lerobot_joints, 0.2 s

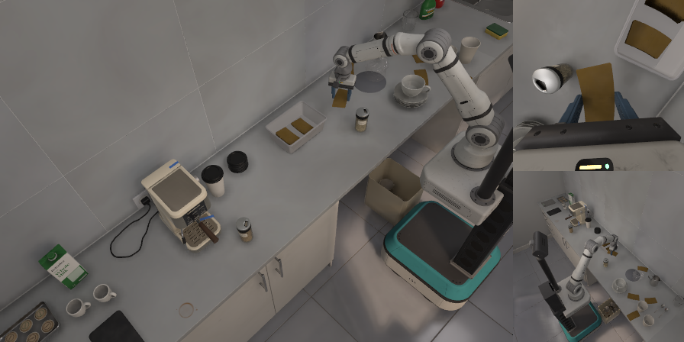R joints -16 36 86 0 59 -101, 637 159 151, 0 -1 -100, 89 46 -1, 58. Torso joints 543. Base. Camera -269 1291 1534, 50 -34 -80, -66 -74 -11
{"j1.pos": -15.6, "j2.pos": 35.8, "j3.pos": 85.8, "j4.pos": -0.4, "j5.pos": 58.8, "j6.pos": -101.5, "grip.pos": 53, "t1.pos": 543.4, "forward.pos": 0.0, "left.pos": 0.0, "turn_left.pos": 0.0}

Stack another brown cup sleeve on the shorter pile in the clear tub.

{"j1.pos": -18.6, "j2.pos": 40.3, "j3.pos": 77.6, "j4.pos": -0.3, "j5.pos": 62.2, "j6.pos": -117.9, "grip.pos": 44, "t1.pos": 543.4, "forward.pos": 0.2, "left.pos": 0.0, "turn_left.pos": 0.0}
